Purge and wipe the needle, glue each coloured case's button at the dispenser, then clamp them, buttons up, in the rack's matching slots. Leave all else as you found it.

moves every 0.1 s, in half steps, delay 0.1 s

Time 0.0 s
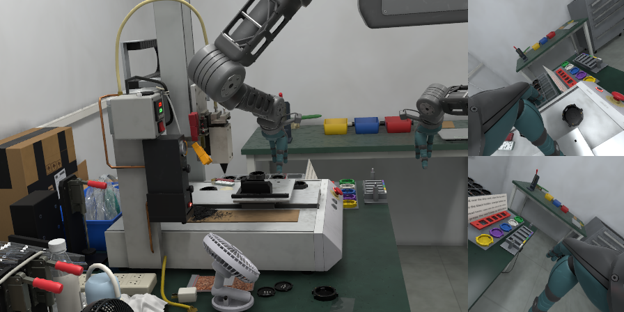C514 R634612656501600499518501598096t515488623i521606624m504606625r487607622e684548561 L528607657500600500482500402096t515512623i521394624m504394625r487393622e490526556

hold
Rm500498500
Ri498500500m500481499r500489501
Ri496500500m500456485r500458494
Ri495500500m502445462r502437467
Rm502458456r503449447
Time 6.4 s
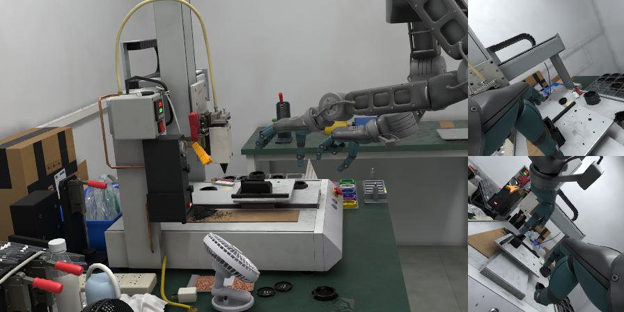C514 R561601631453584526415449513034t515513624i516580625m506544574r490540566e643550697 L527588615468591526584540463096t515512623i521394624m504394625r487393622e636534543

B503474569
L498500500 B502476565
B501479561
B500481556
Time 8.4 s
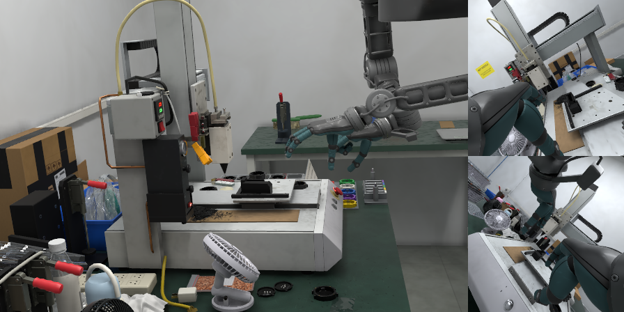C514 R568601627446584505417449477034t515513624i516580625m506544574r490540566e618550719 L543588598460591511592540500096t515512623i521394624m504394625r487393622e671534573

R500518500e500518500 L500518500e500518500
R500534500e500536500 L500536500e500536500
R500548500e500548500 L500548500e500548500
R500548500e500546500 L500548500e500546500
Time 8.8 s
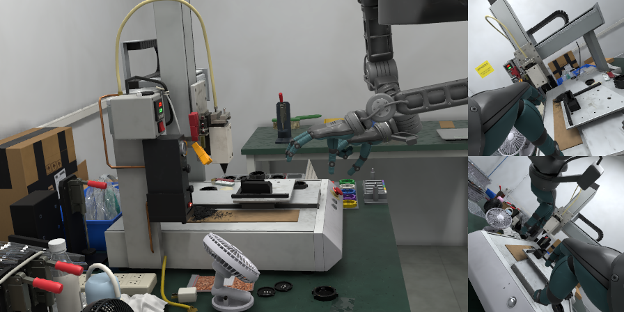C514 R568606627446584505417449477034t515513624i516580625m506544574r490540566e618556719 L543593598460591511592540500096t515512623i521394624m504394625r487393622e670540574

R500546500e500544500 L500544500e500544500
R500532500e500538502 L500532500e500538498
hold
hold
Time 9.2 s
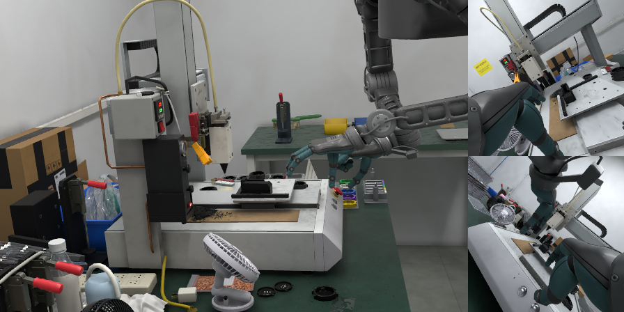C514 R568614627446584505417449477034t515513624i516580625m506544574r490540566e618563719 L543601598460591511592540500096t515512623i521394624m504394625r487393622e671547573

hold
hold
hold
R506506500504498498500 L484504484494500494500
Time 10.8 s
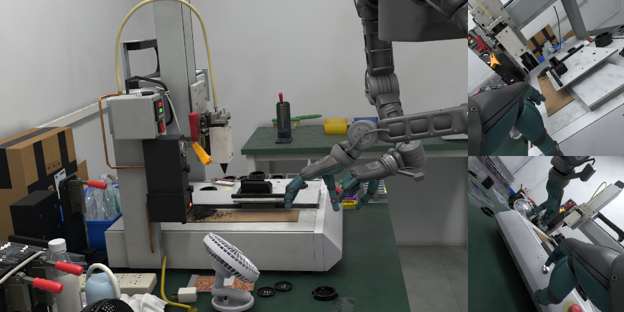C514 R573630626449585509419455463034t515513624i516580625m506544574r490540566e618563715 L542616587486599502598514483096t515512623i521394624m504394625r487393622e655550552

hold
R500500500
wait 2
Lt501511496i501490496m500485496r498483493
Lt501517493i502492497m500482495
Li502492496m501482493r498483492
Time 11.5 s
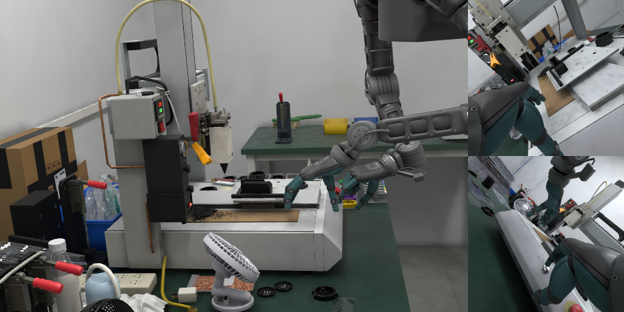C514 R573630626449585509419455463034t515513624i516580625m506544574r490540566e618563715 L542615587486599502598514483096t516517621i522390622m504386624r487384618e655550552

Li501493496m501483492r499490494
Li501490494m500483490
Li501487492
Li501487491m500491494
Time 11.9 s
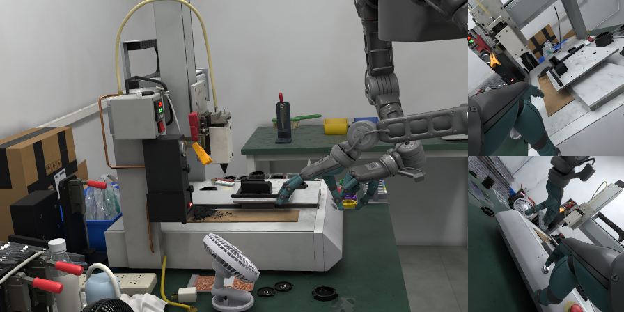C514 R573630626449585509419455463034t515513624i516580625m506544574r490540566e618563715 L542615587486599502598514483096t516525618i523379617m505363613r485371611e655550553

Lm500494497
hold
Lm500496498
Lm500495497
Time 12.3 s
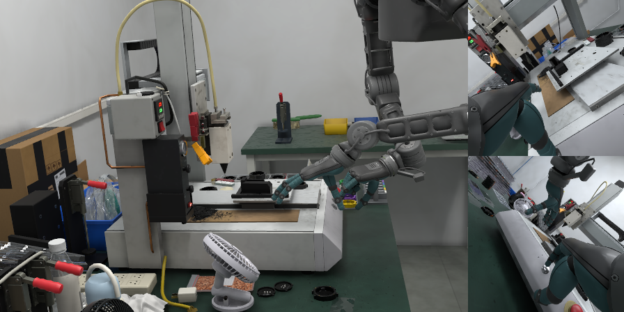C514 R573630626449585509419455463034t515513624i516580625m506544574r490540566e618563715 L542615587486599502598514483096t516526617i524368609m504353607r485370611e655550553

Lm500495496
L496500502500500498500m500495496
L482504512500500490500m500496496
L466506522498500482500
L450510533496502474500
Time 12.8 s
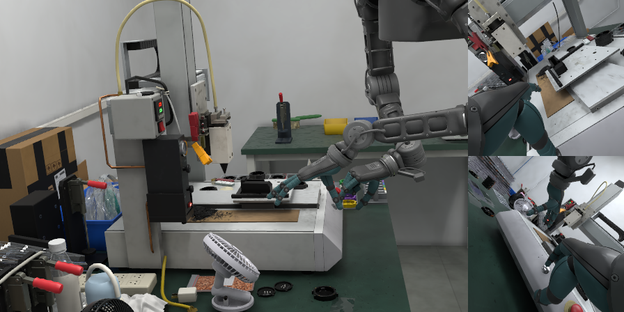C514 R573630626449585509419455463034t515513624i516580625m506544574r490540566e618563715 L539616589493600502598508483096t516526617i524368609m504347602r485370611e650553553

L446514535496502470500
L458522526496502478500
L478532514498500488500
L496536506
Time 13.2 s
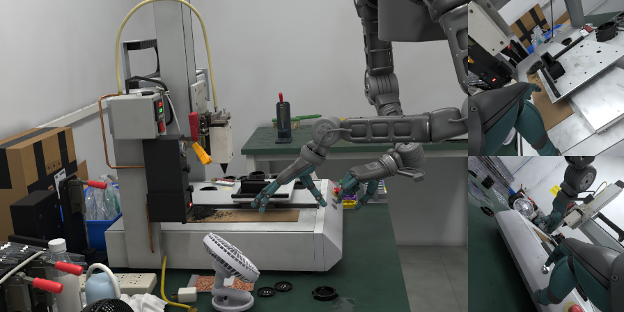C514 R573630626448585509419455463034t515513624i516580625m506544574r490540566e618563715 L532621595508600499598492482096t516526617i524368609m504347602r485370611e635559558

L498530502
L500520500
L502512498
L510510494i500500501
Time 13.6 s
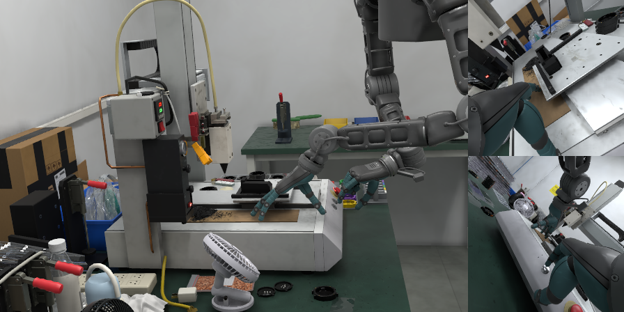C514 R573630626449585509419455463034t515513624i516580625m506544574r490540566e618563715 L531625595508600499598492482096t516527617i524368609m504347602r485369610e634559559

L520508490r499502502
L532506484i500503503r498504503
L542504478i500505504r498507505
L548506475i501501501r498509506
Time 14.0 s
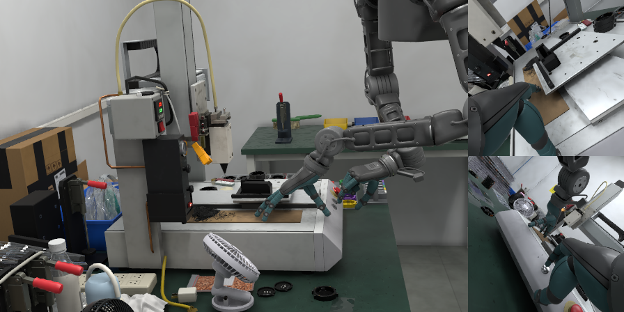C514 R573630626449585509419455463034t515513624i516580625m506544574r490540566e618563715 L536625592507600499598493482096t516527617i524368609m504347602r485369610e639557556

L548506475i501499499r498509506
L548506477i501496497r498509506
L548506475i501494494r499509506
L550508475r500509505
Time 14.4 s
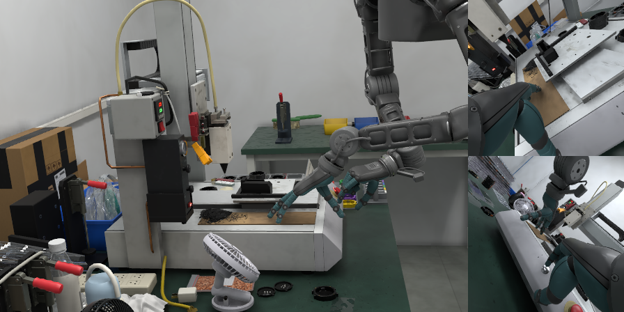C514 R573630626449585509419455463034t515513624i516580625m506544574r490540566e618563715 L544625588506600499598494482096t516527617i525365607m504347602r483370611e647553552

L550508475i500501501r502508504
L550506475i499505504r502507504
L548504479i499505505r504503501
L546504478r503501501
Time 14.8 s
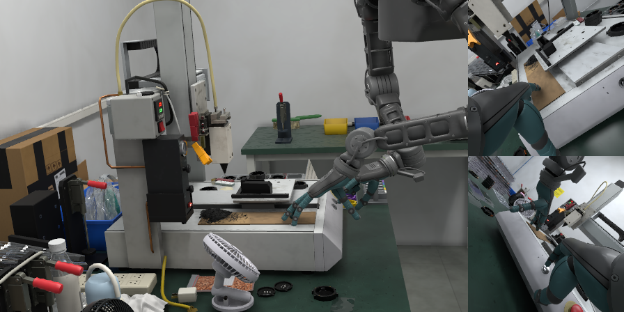C514 R573630626449585509419455463034t515513624i516580625m506544574r490540566e618563715 L553625583507600499598493482096t516527617i525367608m504347602r486373612e654548548

L544504478i500502502r501499499
L538504482i499505503r498497499
L528502488i499502502r495497498
L516496492i499502502r493497499
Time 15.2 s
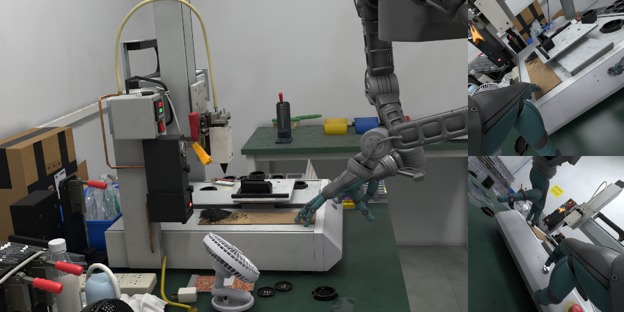C514 R573630626449585509419455463034t515513624i516580625m506544574r490540566e618563715 L560625580507600499598493482096t516527617i525367608m504347602r485369610e659544546

L508488496i499506504r494499500
L504478498i500504503r500501501
L502472500500500504500i500502501r503503501
L508476498502500516500i501498499r504502501
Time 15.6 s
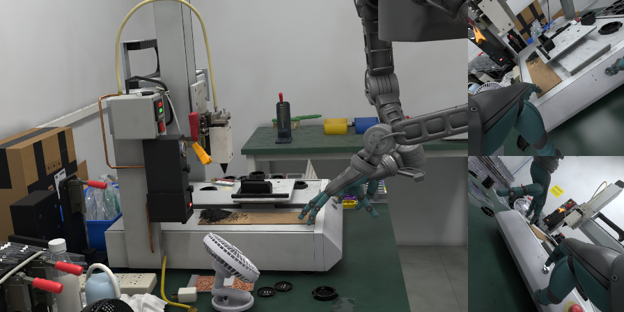C514 R573630626449585509419455463034t515513624i516580625m506544574r490540566e618563715 L561622579507600499598493482096t516527617i524371611m504347602r482369611e661542544

L516484496504500528500i500498499
L524490496506500534500
L524492496506500538500
L522494494506500538500
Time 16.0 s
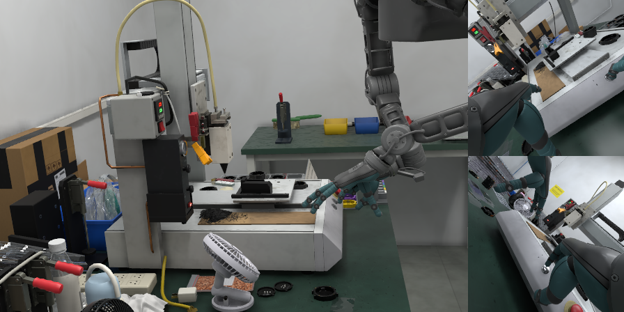C514 R573630626449585509419455463034t515513624i516580625m506544574r490540566e618563715 L564619578485599503597515482096t516527617i524369610m504347602r484370611e672536548

L522494494506500538500
L522494494506500538500
L522496496506500538500
L518498498504500530500
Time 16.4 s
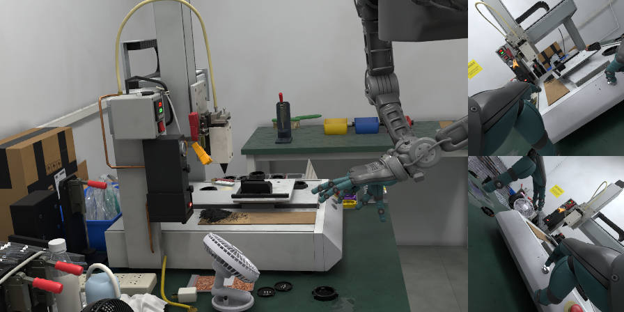C514 R573630626449585509419455463034t515513624i516580625m506544574r490540566e618563715 L567617577459591508590541484096t516527617i524369610m504347602r484370611e680532555

L512498498502500520500
L504498498502500510500
hold
hold
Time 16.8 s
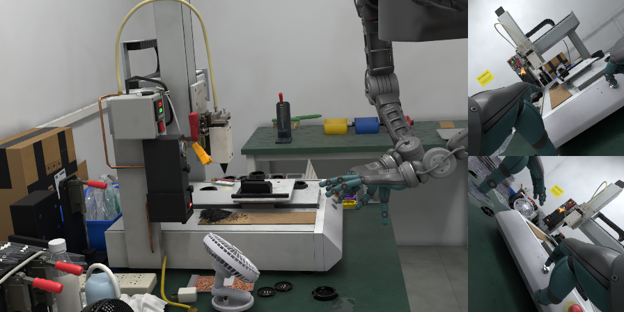C514 R573630626449585509419455463034t515513624i516580625m506544574r490540566e618563715 L569617577451587509585550485096t516527616i524369610m504347602r484370611e681531558

hold
hold
L484500508498500490500
L468500516496500480500
L450498525496500472500
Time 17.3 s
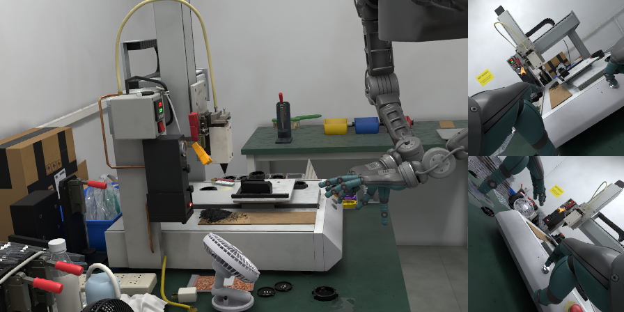C514 R573630626449585509419455463034t515513624i516580625m506544574r490540566e618563715 L567617578455589508587546484096t516527616i524369610m504347602r484370611e679533557

L442498529494500466500
L438498531494500464500
L438498531494500464500
L440500531494500464500
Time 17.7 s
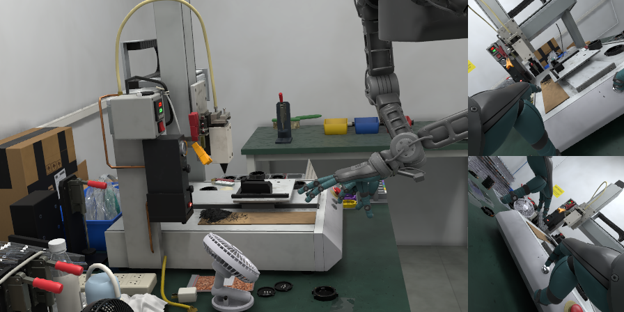C514 R573630626449585509419455463034t515513624i516580625m506544574r490540566e618563715 L556617584477597504596524483096t516527616i524369610m504347602r484370611e668542553

L440500531494500464500
L444504529494500464500
L452508527496500468500
L468520518498500480500
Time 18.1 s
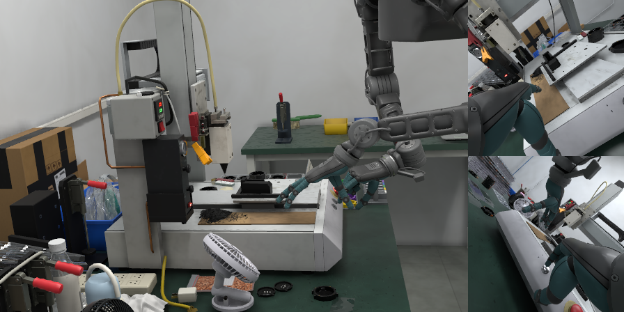C514 R573630626449585509419455463034t515513624i516580625m506544574r490540566e618563715 L545618590501600499598498482096t516527616i524369610m504347602r484370611e649553554

L486530508498500490500
L498532500
L500528500
L500520500
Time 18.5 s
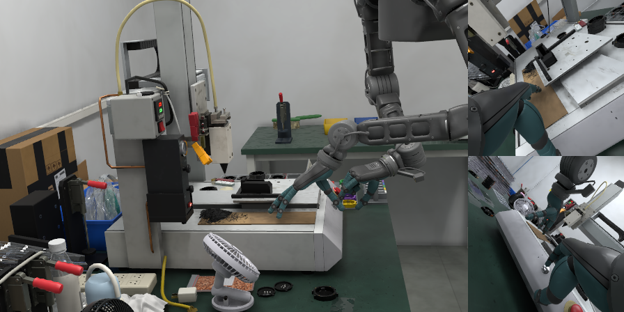C514 R573630626449585509419455463034t515513624i516580625m506544574r490540566e618563715 L543623591509600498598491482096t516528616i524369610m504347602r484370611e645556556

L500512500
Li501497497r501501500
L502506500i502494494
Lr501503501
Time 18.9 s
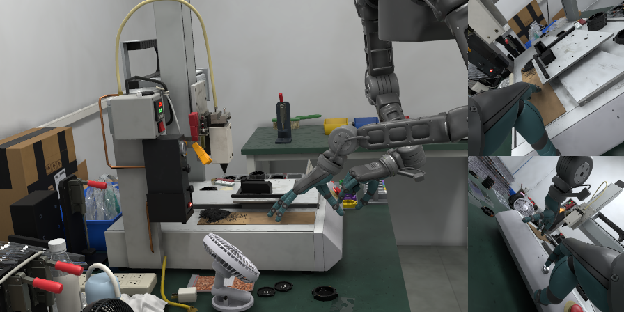C514 R573630626449585509419455463034t515513624i516580625m506544574r490540566e618563715 L542625591507600498598493482096t516528616i524368609m504347602r485369610e645556557

Lr501504502
Li501494494r501505503
Li500497497r501505505
L504506500i499501501r500505505
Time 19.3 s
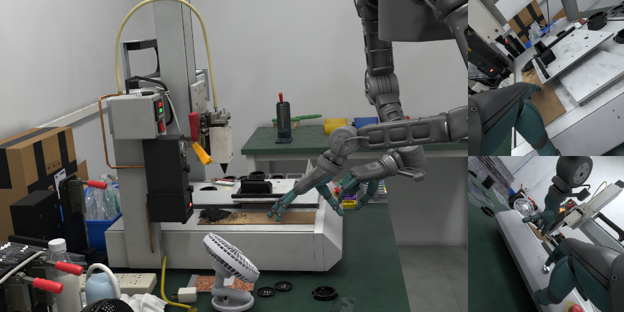C514 R573630626449585509419455463034t515513624i516580625m506544574r490540566e618563715 L542625591507600498598493482096t516528616i526364606m504347602r485370610e645556557

L512506498i499503503r500506506
L522508494i499503502
L532508488i500502502r500506504
L538508484r499504502
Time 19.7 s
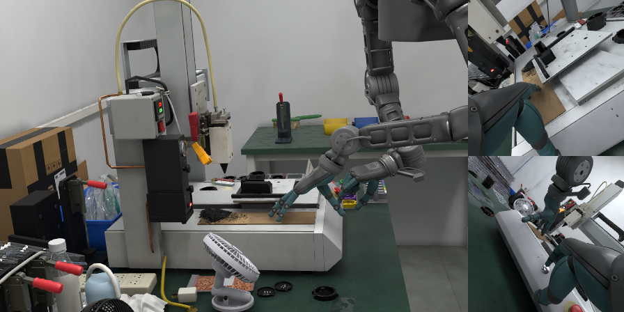C514 R573630626449585509419455463034t515513624i516580625m506544574r490540566e618563715 L544625591506600498598494482096t516528616i525367608m504347602r485368611e648554556

L542508484i500502502r498499499
L544508484i499503502r497499498
L542506484i499501500r498499498
L542504484i499500500
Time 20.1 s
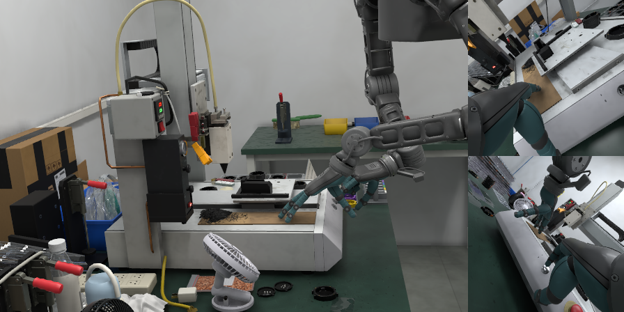C514 R573630626449585509419455463034t515513624i516580625m506544574r490540566e618563715 L551626588507600498598493482096t516528616i525366607m504347602r483365607e654551553

L542504484i499505503r501505503
L538504484i499508506r503510507
L530504488i499512509
L524504492i500509507r502508505
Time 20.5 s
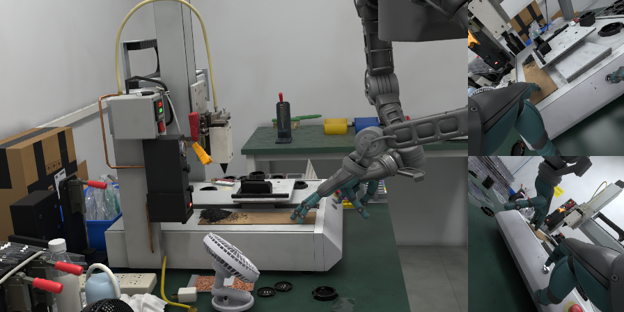C514 R573630626449585509419455463034t515513624i516580625m506544574r490540566e618563715 L558625585507600498598493482096t516528616i524368608m504347602r484369609e659547550

L518506496
hold
Li501506504
Li501505504
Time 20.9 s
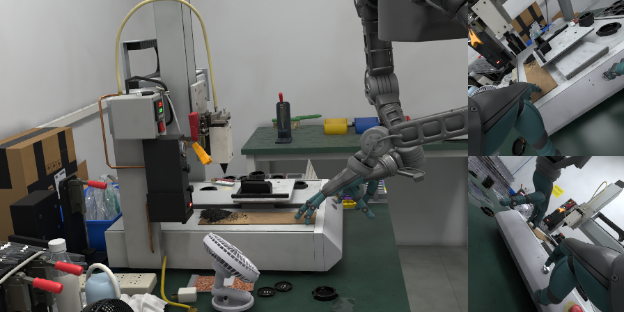C514 R573630626449585509419455463034t515513624i516580625m506544574r490540566e618563715 L559625584506600498598494482096t516528616i525370610m504347602r485372611e660546550

hold
Li500505504
Li499504503
hold
L506506500i499503502
L498506500i499501500
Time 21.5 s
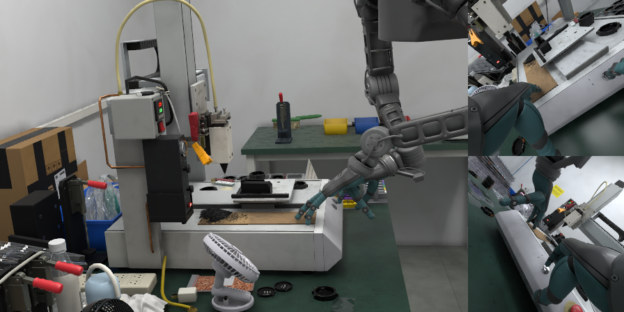C514 R573630626449585509419455463034t515513624i516580625m506544574r490540566e618563715 L559625584506600499598494483096t516528616i525368609m504347602r485373612e660546550

L488504502i499500499
L476502504i499501500
L468500506i499500500
L468488506i498502502
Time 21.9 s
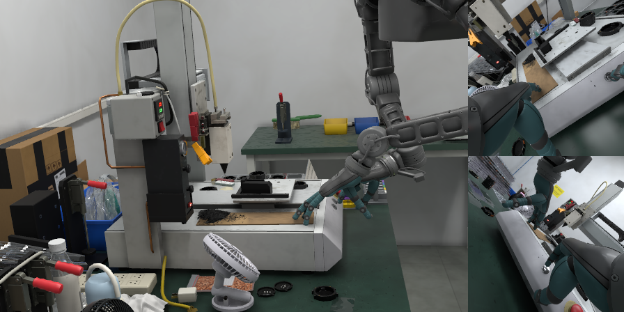C514 R573630626449585509419455463034t515513624i516580625m506544574r490540566e618563715 L556625584507600498598493483096t516528616i525369609m504347602r485375613e656548551

L466476506i498506505
L448476513494500498500i499504503
L430488519488500500500i501499499
L416496527486500502500i502496497
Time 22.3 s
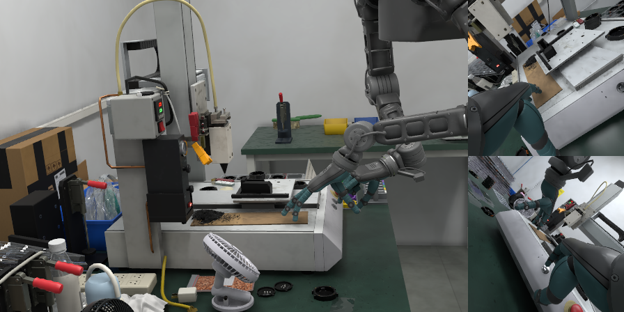C514 R573630626449585509419455463034t515513624i516580625m506544574r490540566e618563715 L547621586508600495598491483096t516528616i523373613m504347602r486375613e648554554

L414498527486500502500
L418500523486500502500i501498499
L426504521486500504500
L454514512
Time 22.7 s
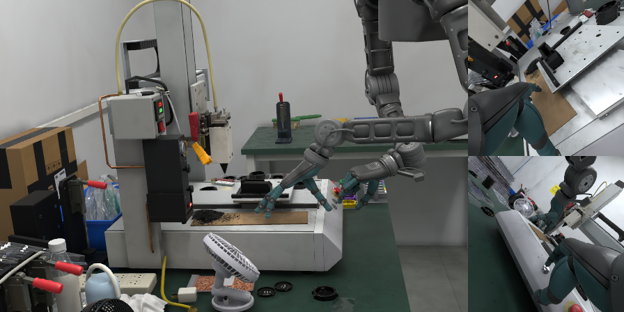C514 R573630626449585509419455463034t515513624i516580625m506544574r490540566e618563715 L530621591507599485598491484096t516528616i525369609m504347602r486375613e633560562

L482522506
L500520498
L504510498500500500500
L520504492
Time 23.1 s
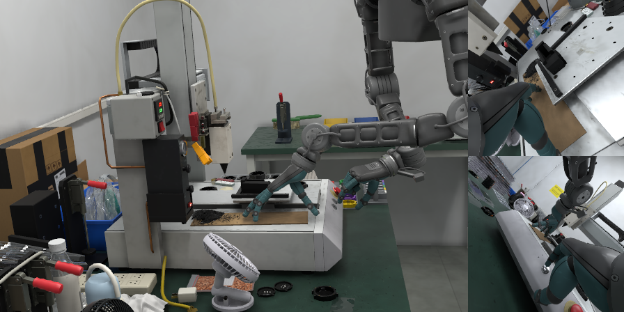C514 R573630626449585509419455463034t515513624i516580625m506544574r490540566e618563715 L526625592505598483598492484096t516528616i525368609m504347602r486375613e631561564

L540504486
L560504479i500503502
L570504477
L572502475i499505503
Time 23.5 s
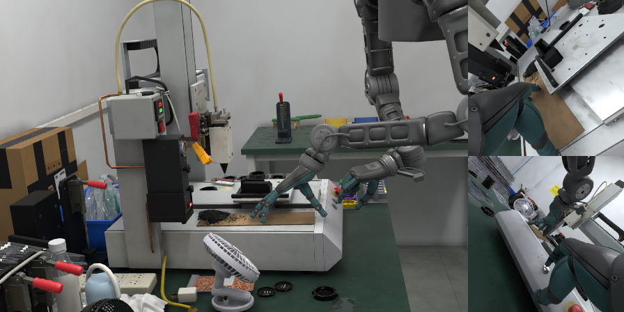C514 R573630626449585509419455463034t515513624i516580625m506544574r490540566e618563715 L534625589505598483598492484096t516528616i525367608m504347602r486375613e640558560

L570502475i499506504
L556502481i500506505
L540504488i501506505
L522504494
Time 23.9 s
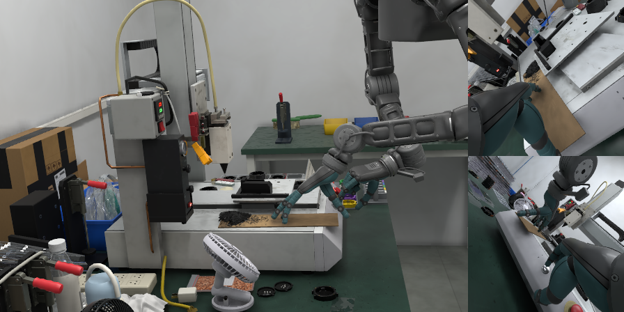C514 R573630626449585509419455463034t515513624i516580625m506544574r490540566e618563715 L546625585505599483598493484096t516528616i524369610m504347602r486375613e650554556

Li502506504
Li502505504
Li502504503
Li501503502
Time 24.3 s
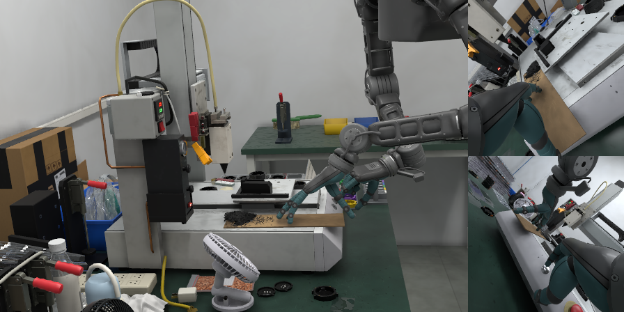C514 R573630626449585509419455463034t515513624i516580625m506544574r490540566e618563715 L548624584504599483598493484096t516528616i525370610m504347602r486375613e651553556

Li501502501
Li501501500
Li500500501
L502502502i499502502
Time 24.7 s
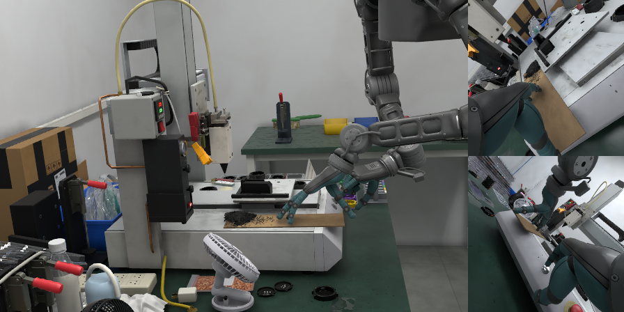C514 R573630626449585509419455463034t515513624i516580625m506544574r490540566e618563715 L548625584505598483598493484096t516528616i525368609m504347602r486375613e651553556

L502494502i499505504
L502484500i499504503
L506478498500500502500i500503502
L512474496502500508500i501498499
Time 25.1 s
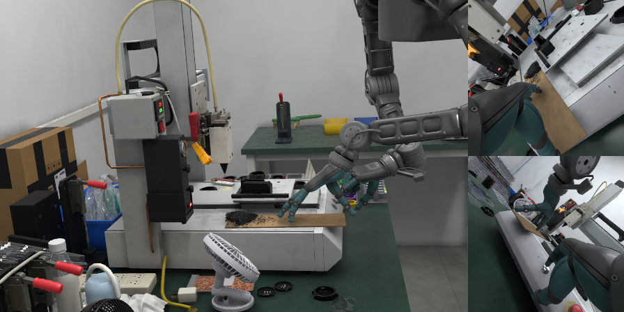C514 R573630626449585509419455463034t515513624i516580625m506544574r490540566e618563715 L548622584505598483598493484096t516528616i524372612m504347602r486375613e652553555

L528480492508500518500i501497498
L542488488512502528500
L552494485514502534500i500499499
L552494485514502536500
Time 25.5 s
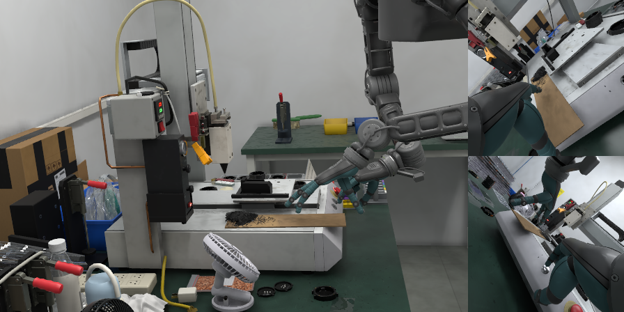C514 R573630626449585509419455463034t515513624i516580625m506544574r490540566e618563715 L555619582487599491598511483096t516528616i524370611m504347602r486375613e665544553

L550494487514500536500i500498498
L550494487514500536500
L550496487514502536500i500497497
L548496485514502534500
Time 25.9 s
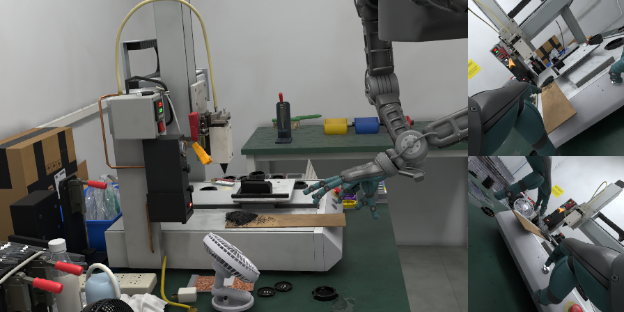C514 R573630626449585509419455463034t515513624i516580625m506544574r490540566e618563715 L564617580463593501592537485096t516528616i524372612m504347602r486375613e680535561

L538496488512502526500i500496496
L526498492508500518500
hold
L504500500
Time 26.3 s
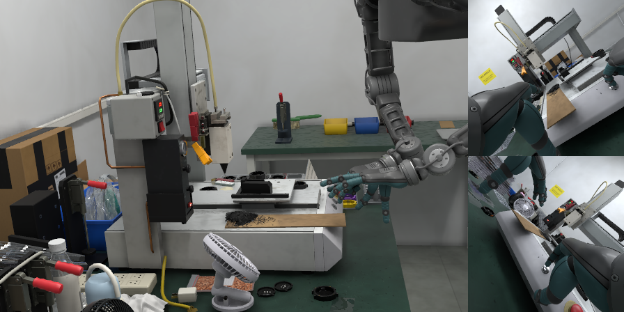C514 R573630626449585509419455463034t515513624i516580625m506544574r490540566e618563715 L570616578451587507586550487096t516528616i524371611m504347602r486375613e684532566

hold
L500500500500500500500
hold
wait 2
L500504502500500510500t499480508i499512507m500521516r502524508
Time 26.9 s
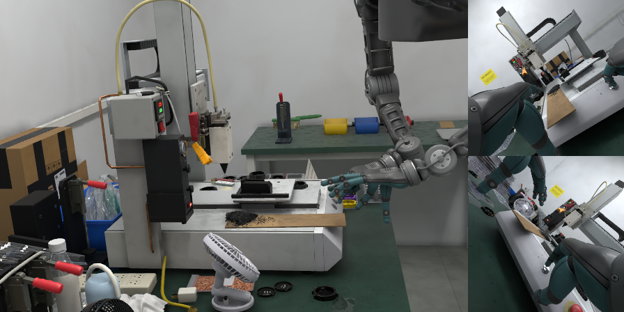C514 R573630626449585509419455463034t515513624i516580625m506544574r490540566e618563715 L570616578451587507586550487096t516528616i524371611m504347602r486375613e684532566

L500508506502500520500t499473508i497535514m500559523r502530508
L500514508504500528500
L500516508504500534500t500483502r500516501
L500518510504500536500i500514501m500513501r500514501
